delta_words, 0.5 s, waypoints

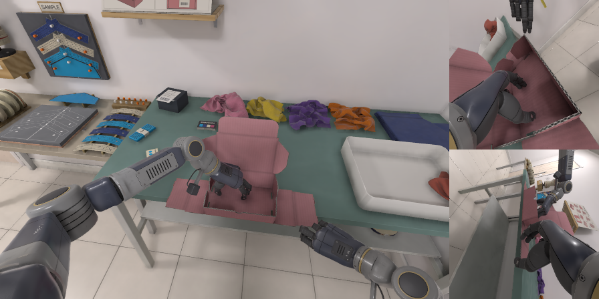R 256 602 300, 5 73 68, -92 -23 31, 44, tips 15 17 125, 24 76 126, 6 77 125, -10 40 66, -21 39 60. L 20 602 451, 3 99 15, -99 1 12, 66, tips 15 -9 125, 23 -88 126, 6 -91 126, -9 -41 66, -22 -39 60. Base. Head 8 42. Camera 1420, 0 67 75, 100 0 0

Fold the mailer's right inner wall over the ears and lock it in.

R right 17 down 9 near 3 tipaway 3 cw 5 open 1t500500500i500500500m500500500r500500500l500500500 L left 4 down 15 away 1 tipleft 1 open 7t502508499i501502500m500501500r500500500l500500499 B500500500 E500500
